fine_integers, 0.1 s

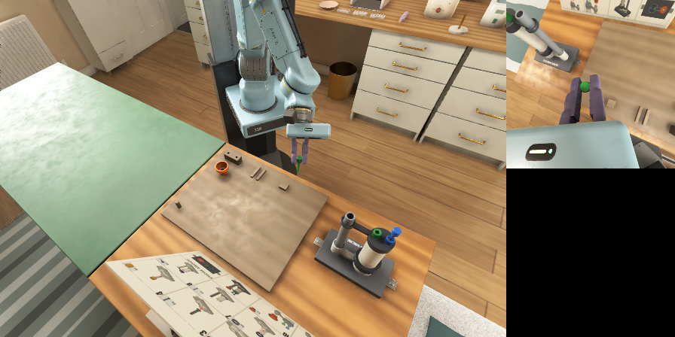R 584 -66 198, 73 -34 -60, -42 -91 0, 13. Camera 978 -270 701, -62 14 -77, 31 95 -8
58423,-6645,19799,25825,-5717,12944,1282

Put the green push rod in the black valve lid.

62155,-5720,21305,27267,-2810,13582,1
